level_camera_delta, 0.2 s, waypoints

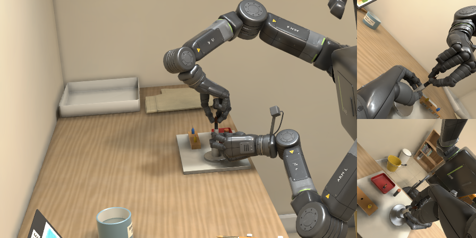R 74 601 1672, 0 100 0, 95 0 30, 3, tips 15 37 124, 24 55 126, 6 57 125, -10 42 56, -22 42 51. L 78 658 1666, -56 9 83, 83 0 56, 6, tips 15 -35 124, 24 -56 126, 5 -57 125, -10 -43 56, -22 -42 51. Base. Camera 741, -2 34 94, 100 6 0

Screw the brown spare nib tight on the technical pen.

R500500500500469500505t500497500i500505500m500504500r500500500l500500500 L500500500500500500494t502479492i497513495m500509496r500501500l501501501 B500500500
